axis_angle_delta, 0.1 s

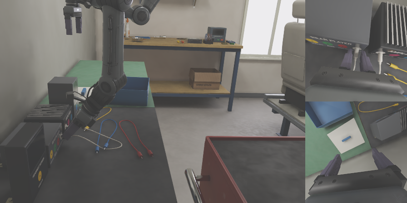R 515 3 375, 0 0 -100, 0 100 0, 94. L 322 475 50, 62 18 -76, 28 -96 0, 26. Base. Camera -149 1301 511, 17 -93 -33, -98 -20 4

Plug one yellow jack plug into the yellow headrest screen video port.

right position: 0.0 0.0 0.0
left position: -0.7 -0.3 1.1; rotation: -0.02 0.00 1.00 2.4
